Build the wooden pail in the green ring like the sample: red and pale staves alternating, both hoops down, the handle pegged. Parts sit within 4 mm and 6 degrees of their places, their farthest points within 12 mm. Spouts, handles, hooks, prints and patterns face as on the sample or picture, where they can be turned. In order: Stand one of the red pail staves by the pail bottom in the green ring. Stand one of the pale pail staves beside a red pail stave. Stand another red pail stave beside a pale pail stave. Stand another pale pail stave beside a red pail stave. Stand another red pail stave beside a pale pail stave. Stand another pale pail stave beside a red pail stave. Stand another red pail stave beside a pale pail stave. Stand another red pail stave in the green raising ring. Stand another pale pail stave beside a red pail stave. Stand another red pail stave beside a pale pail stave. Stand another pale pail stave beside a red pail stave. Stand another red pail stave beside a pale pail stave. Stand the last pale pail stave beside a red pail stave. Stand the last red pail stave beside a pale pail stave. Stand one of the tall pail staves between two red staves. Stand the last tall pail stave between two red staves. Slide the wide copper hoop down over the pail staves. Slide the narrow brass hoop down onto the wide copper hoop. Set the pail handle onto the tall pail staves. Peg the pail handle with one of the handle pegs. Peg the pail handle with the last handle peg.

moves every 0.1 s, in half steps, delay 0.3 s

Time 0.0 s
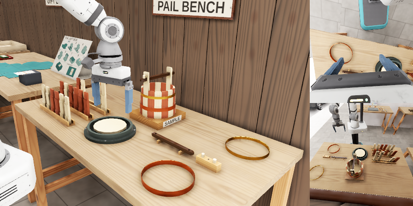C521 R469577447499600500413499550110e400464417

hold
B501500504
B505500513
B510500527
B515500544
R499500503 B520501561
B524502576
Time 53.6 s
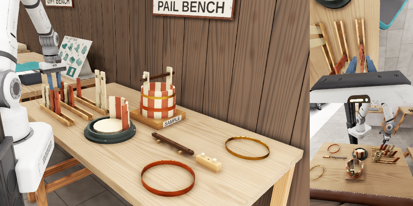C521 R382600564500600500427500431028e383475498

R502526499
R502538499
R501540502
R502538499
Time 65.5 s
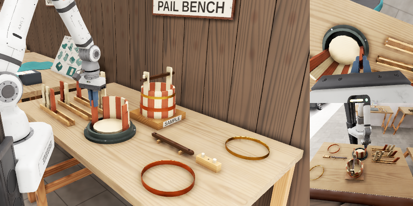C521 R435609534501600502409500542009e407473488

hold
hold
hold
hold
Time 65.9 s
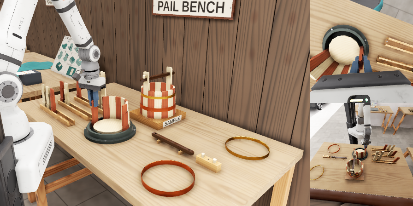C521 R435609534501600502409500542017e407473488

R500488500
R500466500
R498440501
R492418503500496500500
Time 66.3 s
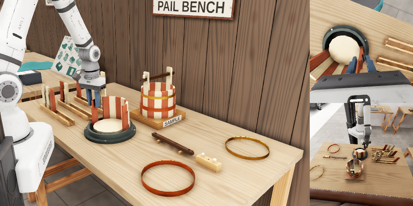C521 R435609534501600502409500542028e407473488

R473418518500486500500
R445438540498474501500
R418468560497462499500
R402494573497452499500
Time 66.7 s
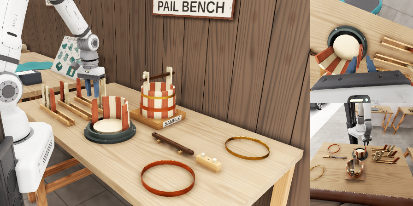C521 R434596534501600502408500540028e402469480

R395510576498448501500
R391518578498448501500
R391522578500448500500
R391522578501446502500
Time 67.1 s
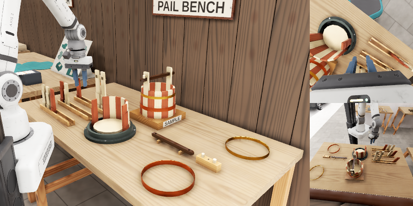C521 R416590547501600501401501512028e395468480

R391522578499446503500
R391520578499446503500
R393522577500448500500
R396520575501450502500
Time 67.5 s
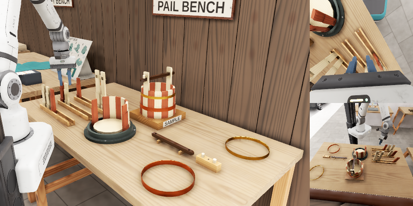C521 R394594563501600501403501474028e388472492

R411518565501456502500
R434514549501468502500
R461508529500482500500
R483502511500492500500
